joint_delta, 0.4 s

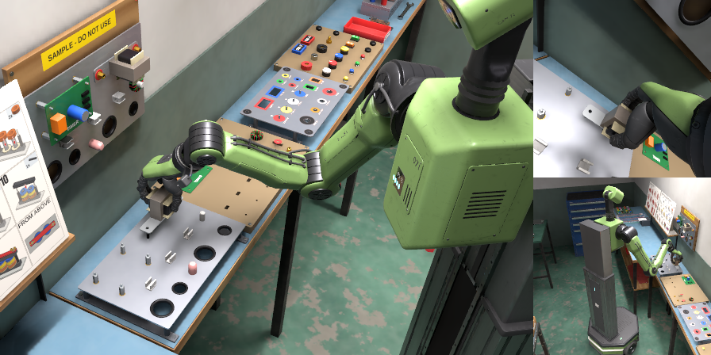R joints 11 25 114 -97 36, 494 -335 78, -5 -5 -100, 81 -59 -1, 46, tips 16 17 125, 24 78 125, 7 78 126, -10 43 55. Torso joints 721. Base. Camera 544 712 1011, -20 -75 -63, -98 19 8

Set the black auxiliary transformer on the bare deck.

R501497502498496485t501530492i499485497m499485496r500500500 B500500500
